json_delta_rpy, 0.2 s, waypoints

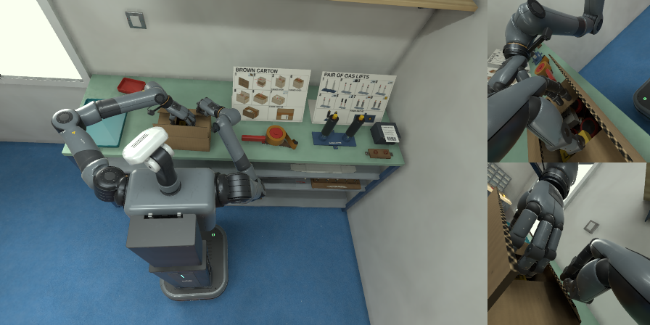R 581 -63 992, 39 40 -83, 56 61 56, 0, tips 15 43 120, 24 53 126, 6 52 126, -13 51 121. L 504 24 976, 0 1 -100, 18 98 1, 69, tips 17 -9 124, 28 -93 125, 6 -96 124, -17 -95 121. Base. Camera -320 -156 2044, 49 -9 -86, -5 -100 8

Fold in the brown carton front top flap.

{"right": {"position": {"x": -0.9, "y": 0.6, "z": -12.3}, "rotation": {"roll": -0.6, "pitch": 0.8, "yaw": 7.5}, "thumb": {"thumb_x": 0.0, "thumb_y": 2.0, "thumb_z": -1.0}, "index": {"index_x": 0.0, "index_y": -5.0, "index_z": -2.0}, "middle": {"middle_x": 0.0, "middle_y": -3.0, "middle_z": -2.0}, "ring": {"ring_x": -0.4, "ring_y": -0.1, "ring_z": 0.0}}, "left": {"position": {"x": -6.2, "y": 1.2, "z": 28.9}, "rotation": {"roll": 0.0, "pitch": 0.0, "yaw": 8.5}, "grip": 0.56, "thumb": {"thumb_x": 0.0, "thumb_y": -6.0, "thumb_z": 0.0}, "index": {"index_x": -1.0, "index_y": 11.0, "index_z": 0.0}, "middle": {"middle_x": 0.0, "middle_y": 12.0, "middle_z": 1.0}, "ring": {"ring_x": 1.0, "ring_y": 11.0, "ring_z": 0.0}}, "base": {"forward": -0.2, "left": 0.0, "turn_left": 0.0}}
